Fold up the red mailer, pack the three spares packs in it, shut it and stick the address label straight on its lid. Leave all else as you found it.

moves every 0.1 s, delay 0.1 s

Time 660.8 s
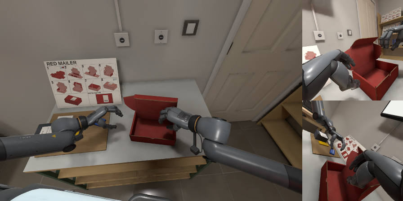C550 R518629320470592524428462558018t517530623i525563624m506567624r486566621e622578246 L459639333571571507465543417046t517485623i526422625m506422625r485422621e378558257 E509550

R496515506494498492500t500498501i500501501m500501501r500497500 L492499509485496489500
R494516507494498492500t501507498i500496499m500498499r500495500 L492500509485496490500t500501500i500499500m500498500r500499500
R494517508494498492500t500504500i500498500m500496500r500497500 L492500509486496490500t500503500i500497500m500497500r500497500
R494516507494498492500t500504500i500496500m500495500r500496500 L492499508486496489500
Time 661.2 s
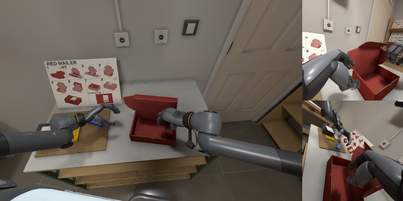C550 R516636323481597514422476558015t517532623i525562624m506565624r486562621e618575257 L456638337581559497476528407047t517485623i526422625m506421625r485421621e379558261 E509550

R495516507494498491500m500496501 L492499508486496489500
R495517507494498491500i500499500m500499500r500497500 L493499508486496489500
R494517507493498492500t501510497i500495498m500497499r500498500 L493500508486495489500
R494517507494498492500t500502500i500498500m500497500 L493500510486495490500
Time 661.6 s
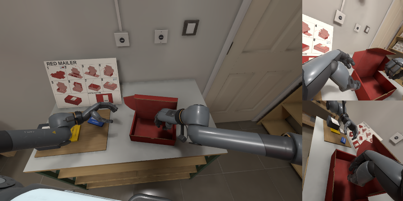C550 R514645326495600503418494557007t517536623i525559624m506561624r486559621e612573268 L453637341591541491487508401052t517487623i527419625m506419625r484419621e380560264 E509550

R496522507496499494500t500506498i500497499m500497499 L498500523491497493500
R498528506t501512496i499493498m500496499e488510508 L504502539496499497500
R499532506t500496501i500502501m500501500 L509502549
R500533507t500501500i500500501m500499500 L509502552
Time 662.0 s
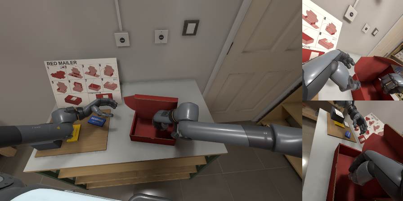C550 R513654329501600500417501556000t517544621i524555623m506557623r486558621e606577273 L453637353594534490489500401052t517487623i527419625m506419625r484419621e385566273 E509550

R500532506t499493502i500503501m500501501 L509502551
R499531505t500499500i500499499 L509502549
R498527503t500496502i500501501 L516502535
R500522501t500495501i500503501m500502500r500502500 L525504517
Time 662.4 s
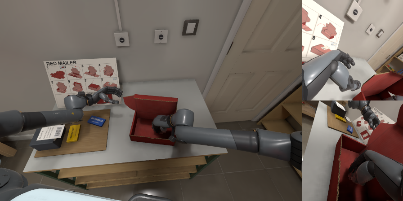C550 R513668331501600499417501556002t517538622i524557624m506558624r486558621e601584273 L457638374594534490489500401052t517487623i527419625m506419625r484419621e396573286 E509550

R501519500 L531506507
R500517499m500502500 L531505505
R502517498t500499500i500502500 L521504503e508504506
R502517498i500503500
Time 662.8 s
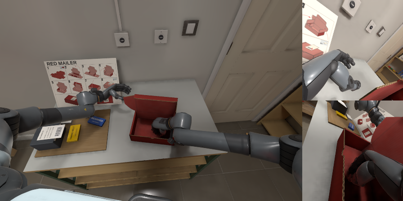C550 R512673333500600501417499556009t517534623i525559624m506560624r486560621e599587275 L470640379593534490489501401052t517487623i527419625m506419625r484419621e400577290 E509550

L500503504
Ri500503501
Rt501498501i500503501
Rt501503500i500501500m500499500
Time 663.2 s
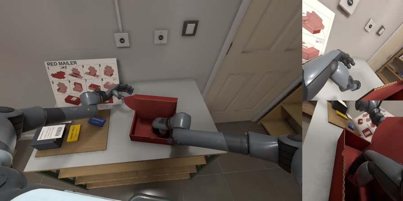C550 R512673333501600500417500556010t516533623i525559624m506560624r486560621e599586275 L471640379593534490489501401052t517487623i527419625m506419625r484419621e401577290 E509550

Rt501507498i500498499m500498499
Rt501508498i500497499 L499503505
L499503506
Rt502509498i500497499m500499500
Rt502509498
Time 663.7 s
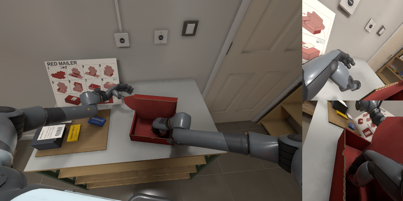C550 R512673333501600500417501556006t516535622i524557623m506558623r486560621e599586275 L470640380593534490490501401052t517487623i527419625m506419625r484419621e401577291 E509550

Ri500498500
Ri500499500
Rt502507499 L498502498
L497502489
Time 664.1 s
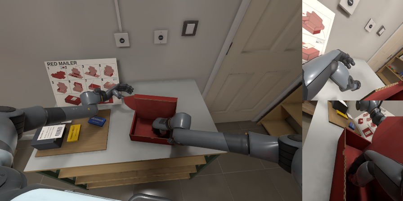C550 R512673332501600500417501556004t516536622i524555623m506558623r486560621e599586275 L470640379593534490489501401052t517487623i527419625m506419625r484419621e400577290 E509550

Rt502506499i500501500 L496503483
Rt501505499 L496502482
Rt501504500i500502501m500501500 L498503480
Rt501503500 L501504477
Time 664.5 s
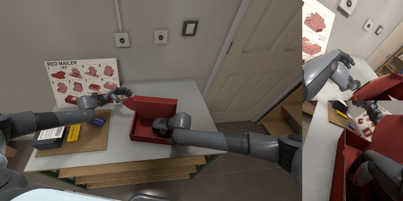C550 R512673332501600500417501556005t516536622i524556623m506558624r486560621e599586275 L469640370593534491490501401051t516486623i527419625m506419625r484419621e394576284 E509550

L505503479t500503500i500498500m500498500r500498500
L507501486t501502501i500501500m500500499r500501500
Rt502503500 L508500492t501508501i500497500m500497500r500497500
Ri500502501 L509499494t502510500
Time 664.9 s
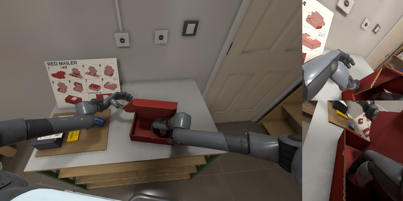C550 R512673332501600500417501556006t516535622i524556623m506558624r486560621e599586275 L471641362593535491490501401050t516484624i527419625m506418624r484418621e391576279 E509550

L508500496t502511500
Rt501503500 L504501499t502510500
Lt501508500
Rt501502500 Lt501507500
